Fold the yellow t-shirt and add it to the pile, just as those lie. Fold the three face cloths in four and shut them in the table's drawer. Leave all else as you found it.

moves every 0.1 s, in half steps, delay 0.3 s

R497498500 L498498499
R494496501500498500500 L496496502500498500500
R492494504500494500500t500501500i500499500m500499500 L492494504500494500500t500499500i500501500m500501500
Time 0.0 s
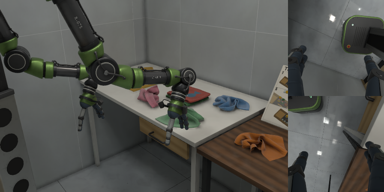C523 R527654510500600500554500584126t500425646i512574647m488574647e460575492 L428662559500600500446500416126t500575645i512426647m488426647e360577547

R488492506500490500500t500503501i500498501m500498501 L487492508500488500500t500497501i500502501m500502501
R484490508500486500500t500506503i500495502m500495502 L483490510500484500500t500493503i500505502m500505502
R482486512500482500500t500502501i500498501m500498501 L480488510500482500500t500498501i500502501m500502501
R479486512500480500500t500505501i500496501m500496501 L480484515500480500500t500495501i500505501m500505501
R478484517501478498500t500499500i500501500m500501500 L478482517500476500500t500501500i500500499m500500499
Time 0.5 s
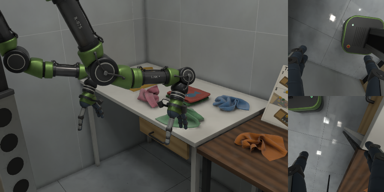C523 R526653511500600500552500586126t500426646i512573647m488573647e459575492 L427661560500600500449500414126t500574646i512427647m488427647e359577547

R476484517500476500500t500509503i500493502m500493502 L474482519500472500500t500491502i500506502m500506502
R474480519500472500500t500498499i500502499m500502499 L472480519501470498500t500502499i500498499m500498499
R472478519500470500500t500506501i500495501m500495501 L469478522501468498500t500493501i500505501m500505501
R468478521500466500500t500495497i500502498m500502498 L468474524500464500500t500504497i500499498m500499498
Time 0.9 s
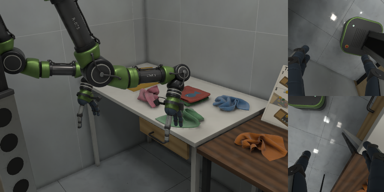C523 R523651513500600500541500591121t500431648i512569648m488569648e455576491 L424658563500600500460500408121t500569647i512431648m488431648e355578547

R465476524500464500500t500498497i500500498m500500498 L464472526500462500500t500498500i500501500m500501500
R461474527500462500500t500498497i500501498m500501498 L463472528500458500500t500491501i500507501m500507501
R463472528501460498500t500502499i500498499m500498499 L459470530500456500500t500501500i500499500m500499500
R460474528500458500500i500500499m500500499 L459470530500456500500t500496501i500504501m500504501
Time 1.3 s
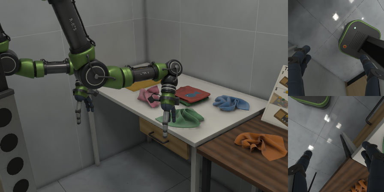C523 R519648517500600500523500597115t500434648i512567649m488567649e449578490 L419655567500600500479500402114t500565648i512434648m488434648e348579545

R460474528500458500500t500509502i500494501m500494501 L461468531500456500500t500504497i500499498m500499498
R460472528500458500500t500504500i500497500m500497500 L461470531502454501500
R461472527500458500500t500506501i500495501m500495501 L459470530502454501500t500501498i500500498m500500498
R463472528500458500500t500511501i500490501m500490501 L459468530502454501500t500497499i500502499m500502499
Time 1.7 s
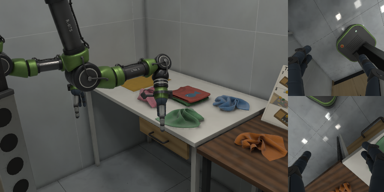C523 R512643522500600500498500600116t500433646i512566647m488566647e443579488 L412649572500600500506500400111t500564648i512436648m488436648e341580541

R460474528500458500500t500500499i500499500m500499500 L459468530500456500500t500493501i500504501m500504501
R462472529502458501500t500506500i500495500m500495500 L461468531500454500500t500486502i500511502m500511502
R460474528502456501500t500497499i500500499m500500499 L460470533500454500500t500497500i500503500m500503500
R462472529502458501500t500502500i500498500m500498500 L458470531502454501500t500493500i500506500m500506500
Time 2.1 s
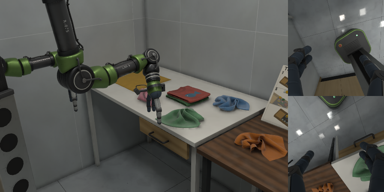C523 R505638527500600499472501596102t500441647i512560648m488560648e437580485 L405644578500600500535500406109t500564646i512437647m488437647e336580537

R460474528500458500500t500511500i500492500m500492500 L459468530502456501500t500503499i500499499m500499499
R463472528500458500500t500499500i500500499m500500499 L462468529500456500500t500498500i500501500m500501500
R461472527500458500500t500507500i500493500m500493500 L462468529500454500500t500491500i500507500m500507500
R461472527502458501500t500497499i500502499m500502499 L461470531502454501500t500500499i500500499m500500499
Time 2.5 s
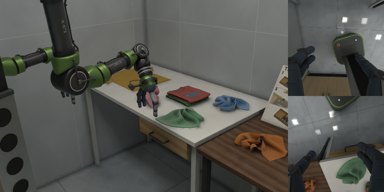C523 R498633533500600500447500585096t500443646i512557647m488557647e433580482 L398638584500600499560500420094t500555646i512444648m488444648e333579532

R460474528502458501500t500505499i500497500m500497500 L459470530502454501500t500492500i500506500m500506500
R462474529503458500500t500497499i500501500m500501500 L459468530502456501500t500503499i500500499m500500499
R463474528501458498500t500504500i500495500m500495500 L461468531500456500500t500501500i500500499m500500499
R463472528500458500500t500500499i500498500m500498500 L461468531500454500500t500500499i500501500m500501500
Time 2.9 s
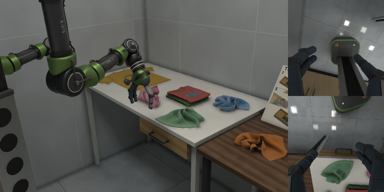C523 R491628538500600499426500568085t500449647i512552647m488552647e431580479 L391632590500600499580500441084t500549646i512448647m488448647e331579527

R463472528500456500500t500506500i500497500m500497500 L461470531502454501500t500500499i500501500m500501500
R460472528500456500500t500501500i500498500m500498500 L459468530502454501500t500498500i500503500m500503500
R461472527502458501500t500506500i500495500m500495500 L459468530502456501500t500492500i500508500m500508500
R461472527502458501500t500501500i500497500m500497500 L460468528500456500500t500497500i500501500m500501500
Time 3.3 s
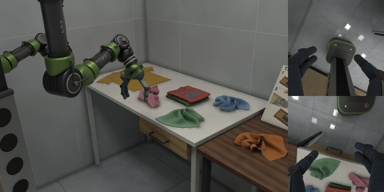C523 R485624543500600500411500546082t500450646i512550647m488550647e430580476 L384627596500600499594500466085t500551646i512449646m488449646e332578524

R461474527502458501500t500506500i500497500m500497500 L462468529502454501500t500491500i500506500m500506500
R462474529500458500500t500511499i500493500m500493500 L461470531502454501500t500501500i500502500m500502500
R463474528500458500500t500503500i500498500m500498500 L461468531502454501500t500499500i500501500m500501500
R463472528500458500500t500505499i500494499m500494499 L460470528500456500500i500502500m500502500
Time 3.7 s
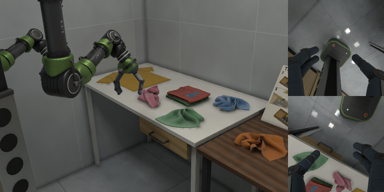C523 R478619549500600500402500520074t500455646i512546647m488546647e429580474 L377621602500600499600500494074t500545645i512454647m488454647e333578522

R463474525502460501500t500496501i500499500m500499500 L463470528500458500500t500499500i500501500m500501500
R465476524502462501500t500497500 L464472526500460500500t500498500i500502500m500502500
R468478521502466501500t500498500i500499500m500499500 L467472526502462501500t500492500i500506500m500506500
R470478521500468500500i500499500m500499500 L469476522502464501500t500497500i500503500m500503500
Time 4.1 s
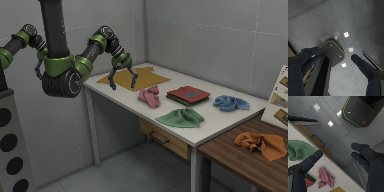C523 R472615554500600500400500496064t500461645i512543647m488543647e430580473 L370616607500600500598500520071t500544645i512456647m488456647e335578521

R473480520500470500500t500501500 L470478521502468501500t500490499i500508500m500508500
R476482517500472500500t500503500i500498500m500498500 L474480519500472500500t500502500i500501500m500501500
R478484514502476501500t500506500i500495500m500495500 L478480517500474500500t500502500i500501500m500501500
R481486513502478501500t500502500i500498500m500498500 L481482513500476500500
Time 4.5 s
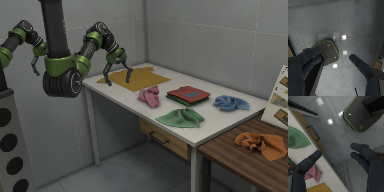C523 R465610559500600500404500471064t500459645i512541647m488541647e430580473 L364611612500600500589500546062t500539645i512460647m488460647e337578522

R483486510502482501500t500499500 L482486512502480501500t500501500
R486488510500484500500t500498500 L483488510502484501500
R487490508500486500500 L487490508502486501500
R489494505 L491492506500490500500
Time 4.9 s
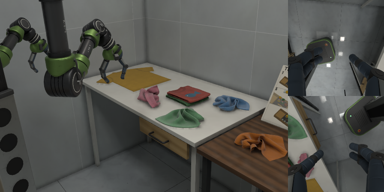C523 R461607562500600500410500456057t500463645i512538647m488538647e431580474 L359607616500600499579500561060t500539645i512462647m488462647e338578524

R494496501500496500500 L494494501500494500500
hold
hold
hold
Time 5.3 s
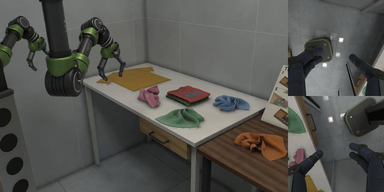C523 R459605564500600500414500448059t500461645i512538647m488538647e431580475 L357606618500600500574500567060t500539645i512462647m488462647e338579525

hold
hold
R498500496
R499498494 L498498496
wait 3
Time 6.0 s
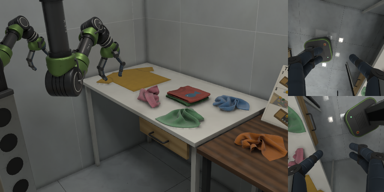C523 R459605564500600500415500447059t500461645i512538647m488538647e431580475 L357605618500600500573500569060t500539645i512462647m488462647e338579525

hold
B502501499
B506502498
B513503496
B520505493
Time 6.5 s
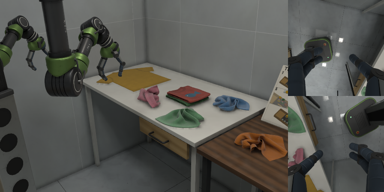C523 R459605564500600500415500447059t500461645i512538647m488538647e431580475 L357605618500600500573500569060t500539645i512462647m488462647e338579525

L504502505 B526508491
B531509489
B537510487
B542511485
